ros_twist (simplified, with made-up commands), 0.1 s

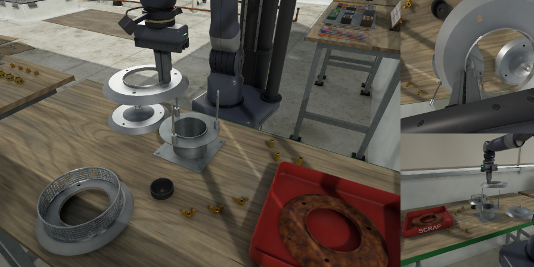R 478 87 238, 0 -1 -100, 27 -96 0, 2. Base. Camera 891 509 507, -64 -49 -60, -61 79 0

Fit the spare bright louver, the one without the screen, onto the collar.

twist: {linear: {x: -0.119, y: 0.212, z: 0.012}, angular: {x: -0.02, y: -0.01, z: -0.81}}
gripper: {position: 0.000}
cmd_vel: {linear: {x: 0.000, y: 0.000}, angular: {z: 0.00}}
